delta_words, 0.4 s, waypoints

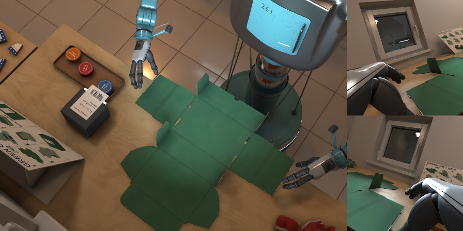R -126 1348 768, 20 75 -63, -48 -49 -73, 96, tips 16 -12 123, 21 106 124, 4 106 125. L 350 1349 410, -67 75 1, 57 49 66, 96, tips 15 12 123, 21 -106 124, 4 -106 125. Base. Camera 1382, -2 91 42, 100 2 0

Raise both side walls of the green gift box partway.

R down 12 tipaway 0t500500499i500500500m500500500 L down 12 tipaway 0t501500500 B500500500
